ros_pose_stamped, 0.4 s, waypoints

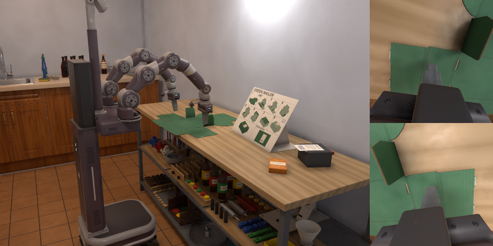R 546 -196 57, 10 11 -99, 1 -99 -11, 0. L 541 199 57, 12 -10 -99, 1 -99 11, 0. Base. Camera -478 -1796 602, 46 84 -28, 88 -48 -1
right_pose: {position: {x: 0.5457, y: -0.1955, z: 0.0573}, orientation: {x: -0.997, y: -0.001, z: -0.053, w: 0.056}}
right_gripper: {position: 0.0000}
left_pose: {position: {x: 0.5415, y: 0.1992, z: 0.0570}, orientation: {x: 0.997, y: 0.007, z: 0.060, w: 0.053}}
left_gripper: {position: 0.0000}
base: {forward: 0.0000, left: 0.0000, turn_left: 0.000}

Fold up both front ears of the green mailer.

right_pose: {position: {x: 0.4476, y: -0.2067, z: 0.0489}, orientation: {x: -1.000, y: -0.004, z: 0.002, w: 0.014}}
left_pose: {position: {x: 0.4451, y: 0.2074, z: 0.0478}, orientation: {x: 1.000, y: 0.005, z: 0.003, w: 0.014}}
base: {forward: 0.0000, left: -0.0004, turn_left: 0.000}
